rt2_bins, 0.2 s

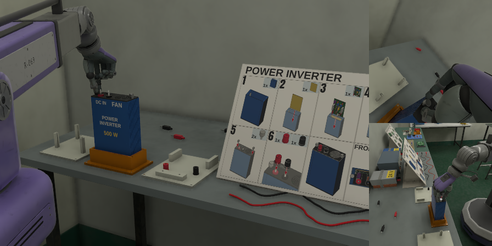R 784 46 211, 0 -1 -100, 100 -10 0, 0, tips 13 35 121, 18 65 123, 6 35 81, -8 30 74, -17 32 65. Base. Camera -546 -453 535, 94 18 -29, 18 -98 -2

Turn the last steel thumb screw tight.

0 128 128 128 128 128 128 255 123 132 128 133 124 127 128 128 128 128 128 128 128 128 128 128 128 128
